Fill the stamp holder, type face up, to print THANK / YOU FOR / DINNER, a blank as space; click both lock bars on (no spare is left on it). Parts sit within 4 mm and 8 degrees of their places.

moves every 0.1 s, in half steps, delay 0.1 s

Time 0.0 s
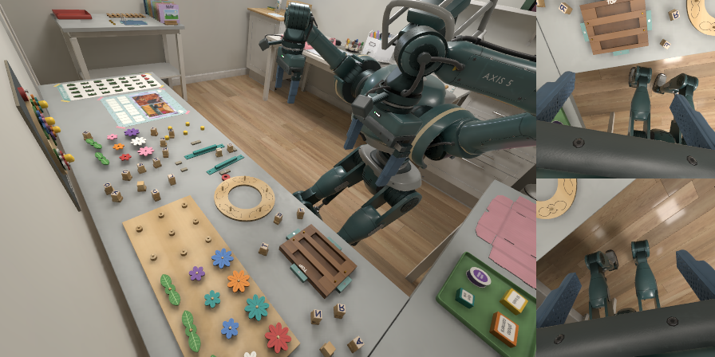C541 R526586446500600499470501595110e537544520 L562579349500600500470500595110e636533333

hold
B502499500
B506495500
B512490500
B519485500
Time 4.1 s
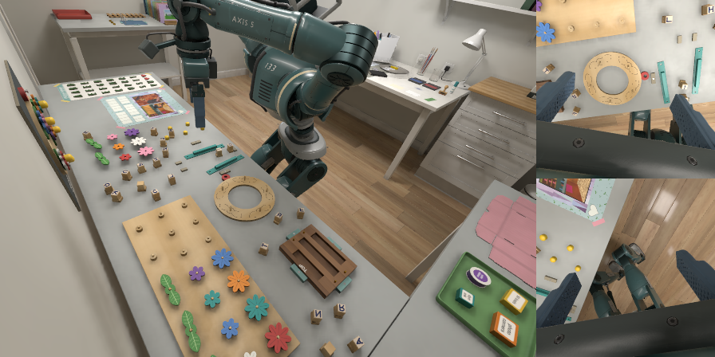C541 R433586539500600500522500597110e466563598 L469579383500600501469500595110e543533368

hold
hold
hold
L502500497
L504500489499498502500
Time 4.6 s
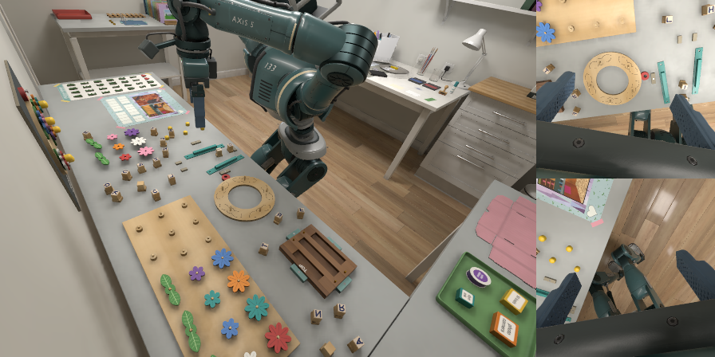C541 R433586539500600500522500597110e466563598 L469579383500600500469500595110e543533368

L510500480501496503500
R500500500 L514502473501494505500
L515504467501492505500
L518506462501492505500
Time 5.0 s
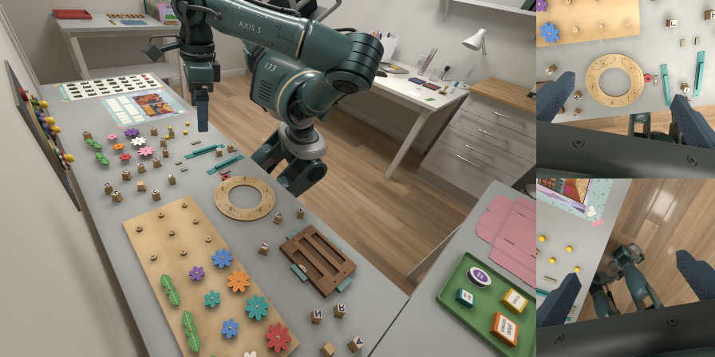C541 R433586539500600500522500597110e466563598 L472579378497600501466498594110e546535366

L521508457503492507500
L526514453504490509500
L529520452504490509500
L529526452504490509500
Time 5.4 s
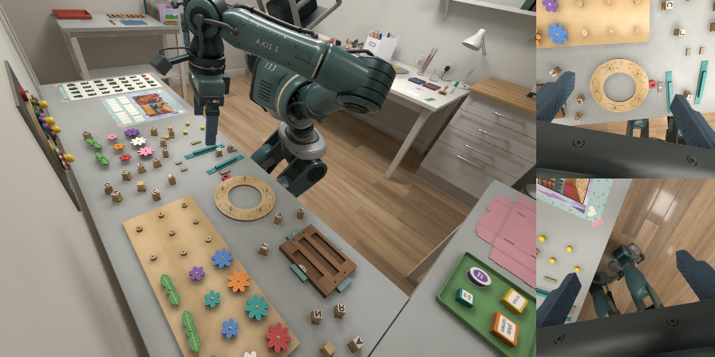C541 R433586539500600500522500597110e466563598 L477581369492600503460494592110e553542361

L525532454506490509500e538560479
L523538458506492509500e533566480
L520544463508494510500e529576480
R500500500 L513552471508496510500e524588479
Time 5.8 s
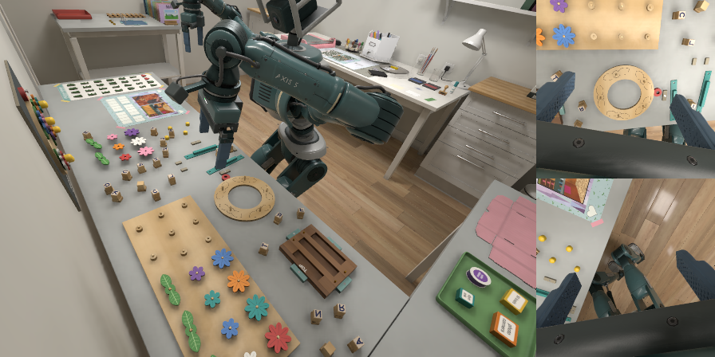C541 R433586539500600500522500597110e466563598 L482588360485599507455487588110e561555357

L502556480508498510500e510596480
L492560490510500511500e499602483
L480562502512502512500e488602488
L467562515512504512500e472606492
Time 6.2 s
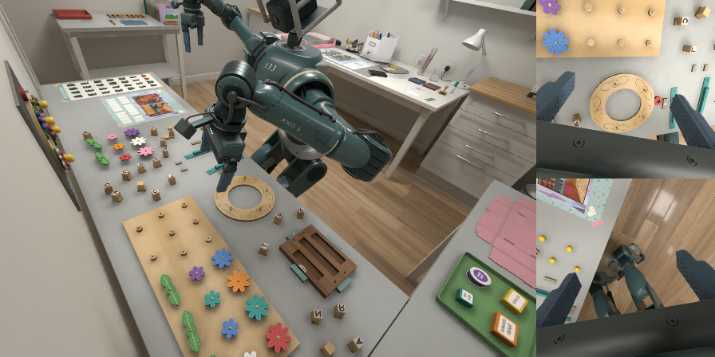C541 R433586539500600500522500597110e466563598 L482600356477596514456477587110e564575352

L455558529510506511500e455602496
L439552543511508513500e438598502
L429544555512510512500e425592508
L419534568512512512500e412582515
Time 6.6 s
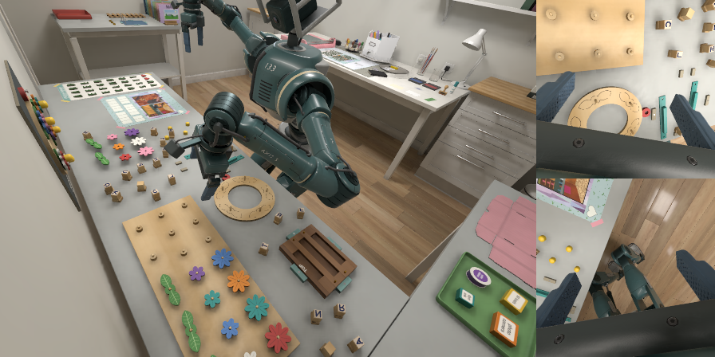C541 R433586539500600500522500597110e466563598 L472612363470592523462466586110e555597352

L411526582514508508500e399570521
L403524595522502502500
L396526606532492489500
L396528617539482474500e375526544
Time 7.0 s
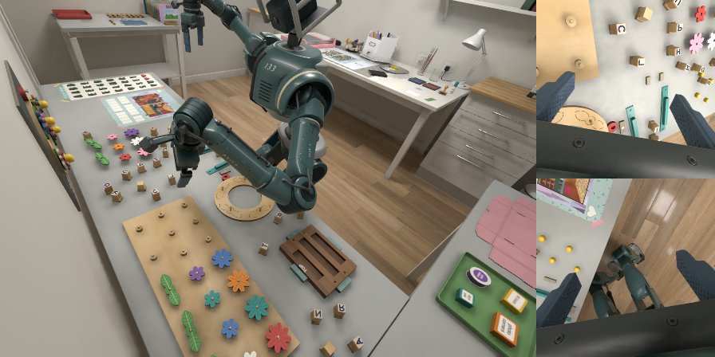C541 R433586539500600500522500597110e466563598 L453618381468588536467454582110e534612356

L398526630536478463500e374508550
L407522638529478459500e375492556
L417518641519478458500e381480561
L430514640507478457500e387468567
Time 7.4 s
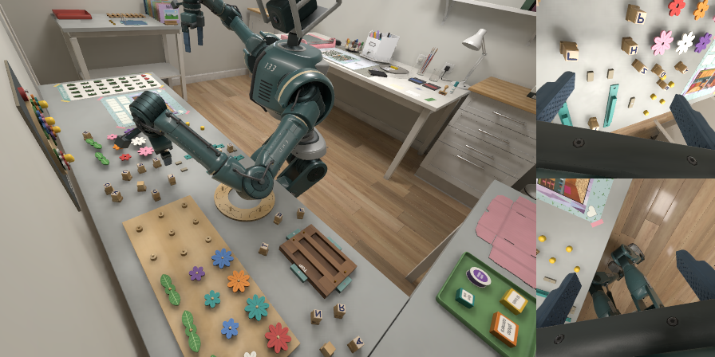C541 R433586539500600500522500597110e466563598 L432624408484584552443449564110e508614366

L442508635497478458500e397456571
L452506625489478463500e410450572
L461506614484476469500e422444572
L467506601476474474500e432440574
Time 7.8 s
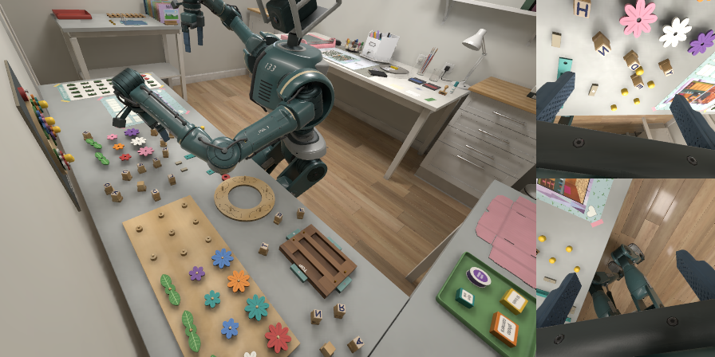C541 R433586539500600500522500597110e466563598 L420625436501588547422471556110e486606381

L472506588473474479500e445440572
L476504574472474485500e452440572
L479502562470474491500e464444567
L480498549470474496500e470446566
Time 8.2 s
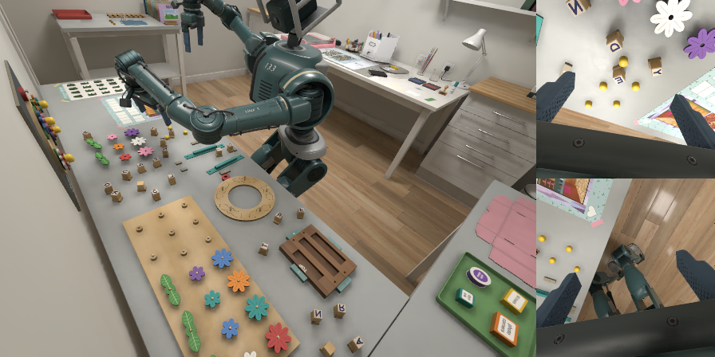C541 R433586539500600500522500597110e466563598 L415626454507595530410493544110e473593396

L482496538472474500500e480452556
L482494529476476502500e482460552
Re502498501 L484494523479480504500e489464545
L487494518481482505500e491468541
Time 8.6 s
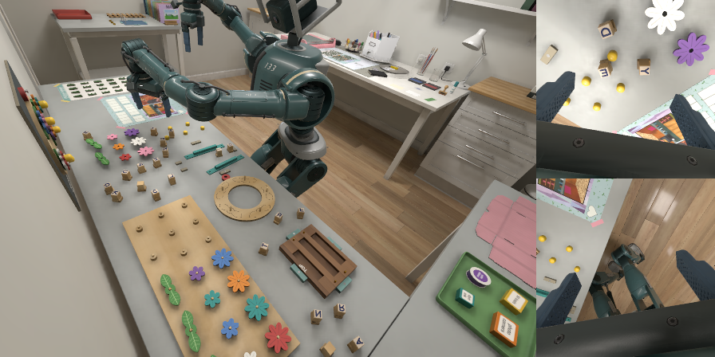C541 R433586539500600500522500597110e466563598 L411625461504599511404501528110e468583409

L490492513485484505500e497474528
L492494509488488504500e497482524
L492496505492492505500e498488515
L495498504496496502500
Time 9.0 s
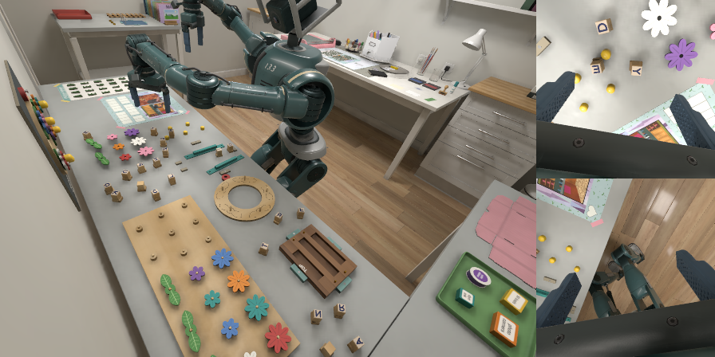C541 R433586539500600500522500597110e466563598 L409624464501600501402501517110e467578416

hold
hold
hold
L492534502500496500460
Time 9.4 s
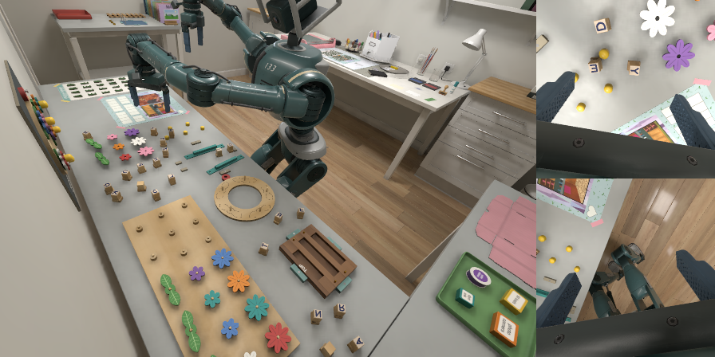C541 R433586539500600500522500597110e466563598 L408624464500600500401500516110e467577418

L482570506500492500460
L477590507500490500460
L478582505500490500460
L488552504500494500460
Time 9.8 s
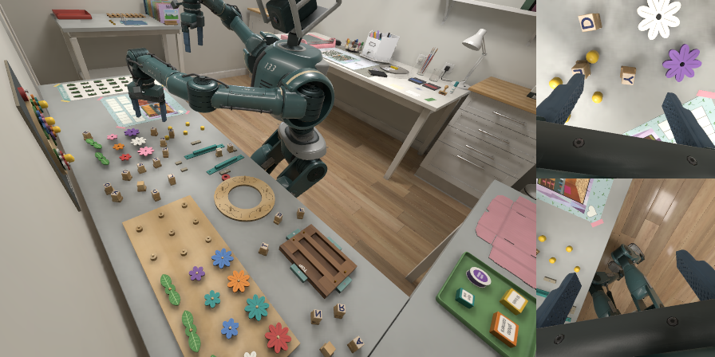C541 R433586539500600500522500597110e466563598 L405638465500600500401500511086e466583421

L495520501501498503460
L498502499501500503462
hold
hold
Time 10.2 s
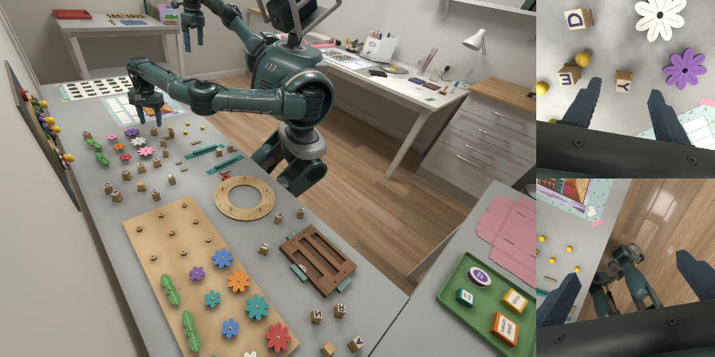C541 R433586539500600500522500597110e466563598 L404642465499600500400499509050e466586423

hold
hold
L502520501500492500500
L503540502500486500500
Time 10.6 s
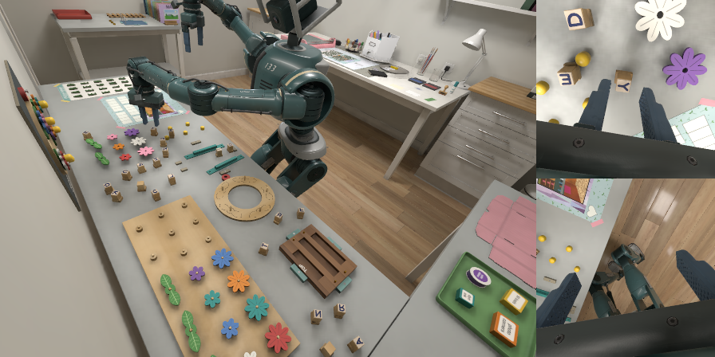C541 R433586539500600500522500597110e466563598 L404643465499600500400499509034e466586423

L504544500
L503530499
L500516500
hold
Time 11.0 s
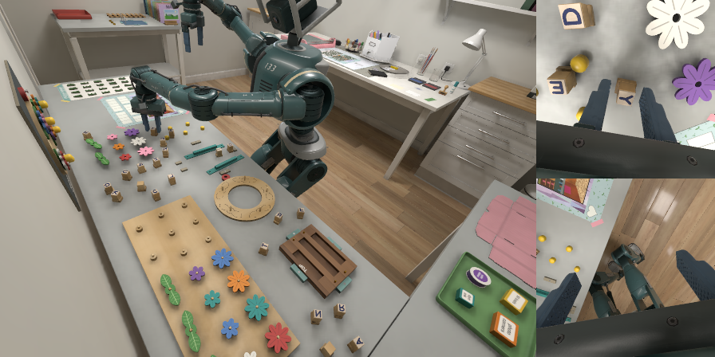C541 R433586539500600500522500597110e466563598 L405650465500600500400500503034e466591423

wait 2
L500498500500500500477
hold
L500500500
hold
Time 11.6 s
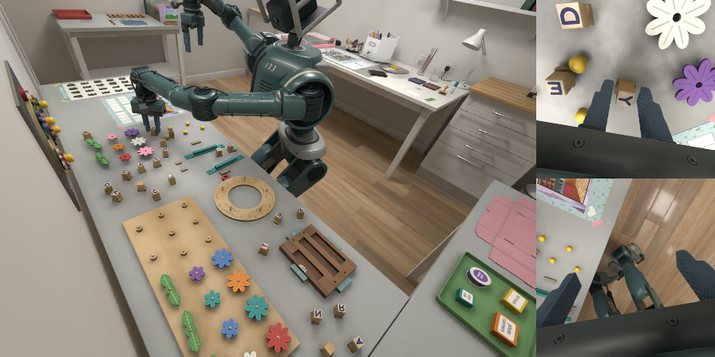C541 R433586539500600500522500597110e466563598 L404650465499600500400499503025e466591423

hold
hold
L500480500500500500493e499484497
L500442500e494462499
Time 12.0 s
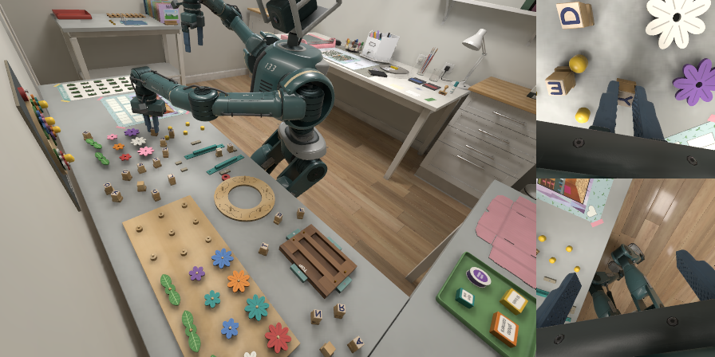C541 R433586539500600500522500597110e466563598 L405650465500600500400500503017e466591423

L511422490
L529432475498498499500
L553456455501496498500
L577482434501494498500
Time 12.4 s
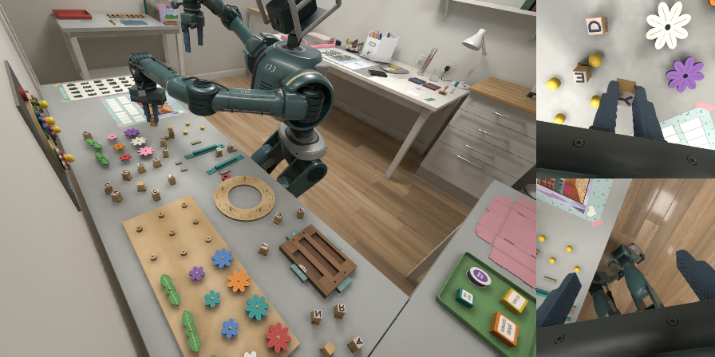C541 R433586539500600500522500597110e466564598 L408637462499600500400499502017e467584417

L595498417500494500500
L606502405500494500500e557502364
L613502398499492497500
L616502393499490497500
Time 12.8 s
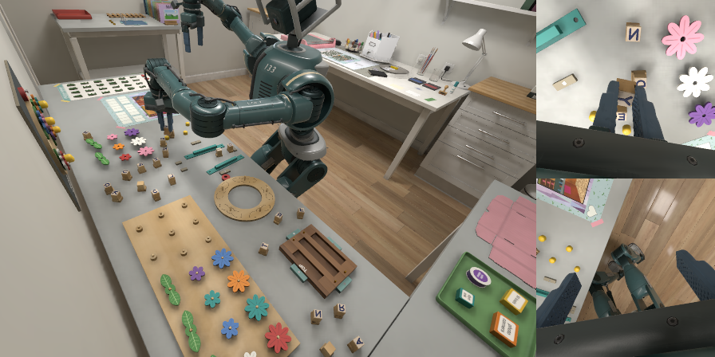C541 R433586539500600500522500597110e466564598 L428635445498600500400498498017e475584391

L614502389499490497500
L605502381501488498500
L591504373499486497500e625502405
L575504361499484497500e633494419
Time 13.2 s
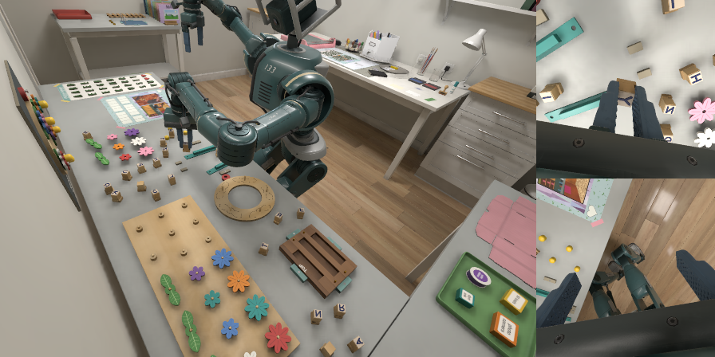C541 R433586539500600500522500597110e466564598 L451635421499600500401499490017e495585366

L562502355499482497500
L560502354501480498500
L562500358500480500500
L574500362500480500500
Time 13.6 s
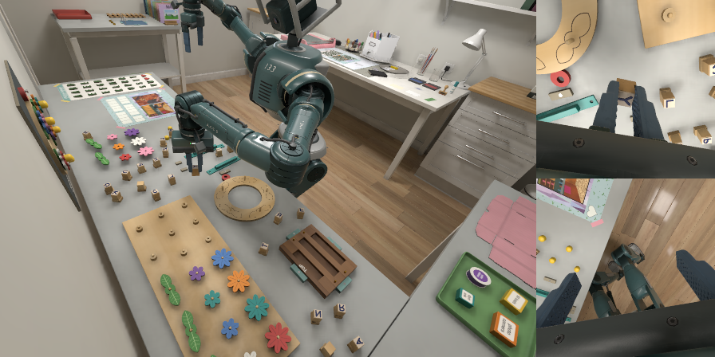C541 R433586539500600500522500597110e466563598 L464635392500600501403500477017e524585352

L584500369498480499500
L595500377498480499500
L605502388498480499500
L618502398500480500500
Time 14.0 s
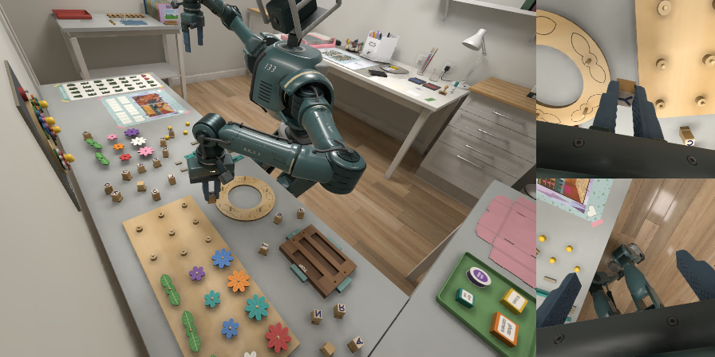C541 R433586539500600500522500597110e466563598 L483635365500600500407500463017e553584350

L627502409500480500500
L633500424501480498500e624486554
L640500438499480497500e617492566
L646502455500480500500e615494581
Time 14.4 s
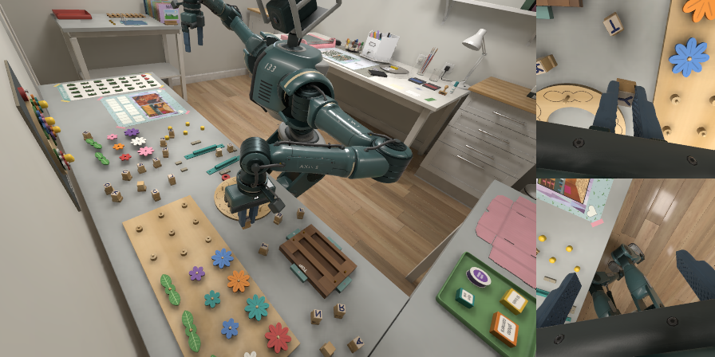C541 R433586539500600500522500597110e466563598 L510635347500600501413500450017e581580359

L649504473500480500500e607490593
Re500498500 L636502496501482498500e592494595
L616504509499486497500e572498586
L581516514500490500500
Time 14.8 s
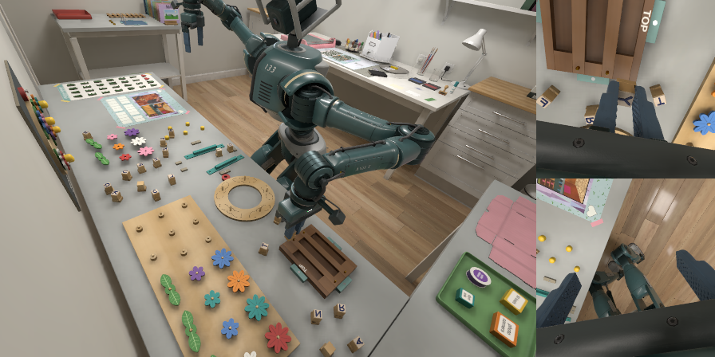C541 R433586539500600500522500597110e466564598 L539635343499600500421500439017e603579377

L549532511501494498500
L520534505501496498500
L506528501
L500516500
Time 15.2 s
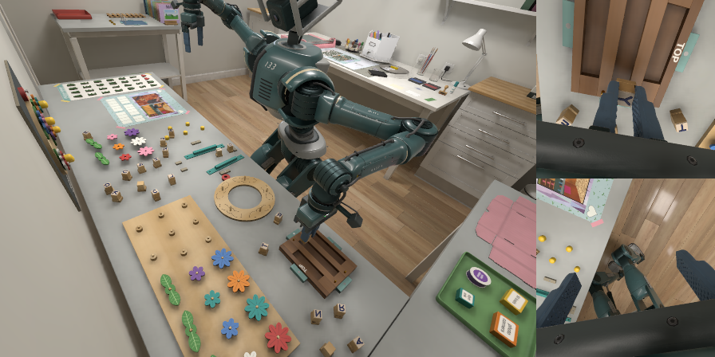C541 R433586539500600500522500597110e466562599 L548641345500600500423500436017e610579387

hold
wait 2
L501502503
L502506504
L503508507
